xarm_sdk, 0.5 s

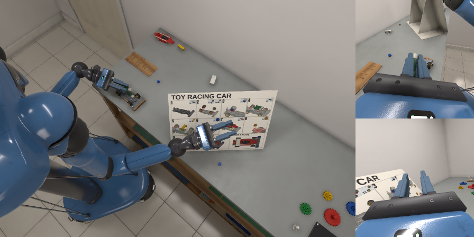R 481 -524 228, 75 -55 35, -57 -82 -6, 31. L 399 4 87, 39 -88 -28, -91 -32 -26, 13. Base. Camera 113 -594 1002, 32 29 -90, 64 -76 -2
right.set_servo_cartesian([481.5, -524.2, 228.1, -9.6, -69.1, 154.0])
right.set_gripper_position(283)
left.set_servo_cartesian([398.9, 4.5, 87.4, -137.4, -67.7, -110.9])
left.set_gripper_position(114)
base.move(0.0, 0.0, 0.0)

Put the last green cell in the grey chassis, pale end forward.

right.set_servo_cartesian([481.4, -524.2, 228.4, -9.6, -69.2, 154.0])
left.set_servo_cartesian([386.2, -4.2, 66.9, -149.8, -54.8, -113.2])
left.set_gripper_position(0)
base.move(0.0, 0.1, 0.0)
